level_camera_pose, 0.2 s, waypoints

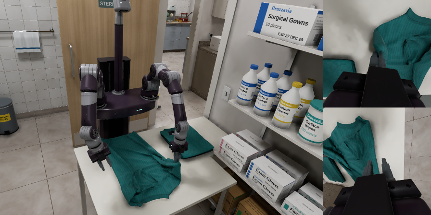R -194 825 835, 31 95 9, -82 31 -47, 28. L 182 889 994, 0 100 -8, -94 -3 -34, 4. Base. Camera 1815, 5 48 87, 99 -10 0
R451706459531595509418531453028 L545722498500600492406497466004 B500500500

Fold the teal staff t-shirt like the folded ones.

L539721494499600491409496458002
